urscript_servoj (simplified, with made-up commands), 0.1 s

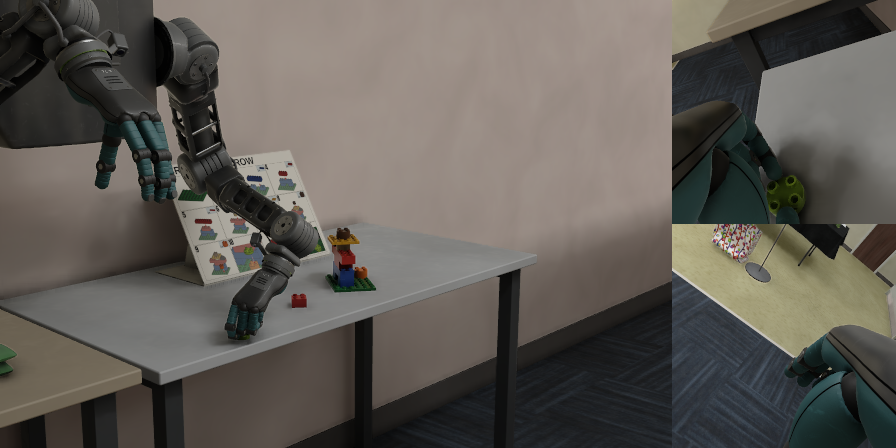R joints 44 47 -22 113 46 -96 31, 563 -298 1137, 0 0 -100, 100 0 0, 96, tips 15 -12 123, 21 106 124, 4 106 125, -13 107 122. L joints -33 30 -3 116 63 -74 -68, 210 217 740, -21 -5 -98, -22 98 0, 15, tips 17 -26 106, 17 -67 108, 6 -44 70, -10 -40 62. Torso joints 403. Base. Camera 1422 -965 1308, -62 75 -20, 77 64 0
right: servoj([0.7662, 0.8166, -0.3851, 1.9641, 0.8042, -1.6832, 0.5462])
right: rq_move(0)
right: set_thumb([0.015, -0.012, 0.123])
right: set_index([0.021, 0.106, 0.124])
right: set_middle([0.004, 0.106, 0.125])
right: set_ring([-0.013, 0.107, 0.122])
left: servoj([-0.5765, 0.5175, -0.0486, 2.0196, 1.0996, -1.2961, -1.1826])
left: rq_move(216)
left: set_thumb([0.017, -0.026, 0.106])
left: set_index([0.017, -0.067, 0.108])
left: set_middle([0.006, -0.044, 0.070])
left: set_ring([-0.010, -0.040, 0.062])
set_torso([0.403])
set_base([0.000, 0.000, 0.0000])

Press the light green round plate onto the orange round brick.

left: rq_move(254)
left: set_thumb([0.017, -0.031, 0.104])
left: set_index([0.018, -0.059, 0.105])
left: set_middle([0.006, -0.044, 0.067])
left: set_ring([-0.010, -0.040, 0.060])
set_base([0.000, 0.000, -0.0003])
